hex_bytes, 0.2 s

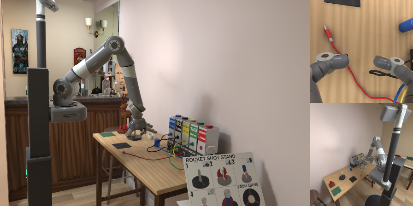R -97 481 1607, -1 83 56, 86 -28 42, 40, tips 0 -33 158, 30 125 157, 0 31 160, -30 125 157. Base. Camera 622, 1 15 99, 100 -5 0

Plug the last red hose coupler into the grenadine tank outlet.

8C86509A0A317EB624BB9800800800800800800800800800800800800800800800
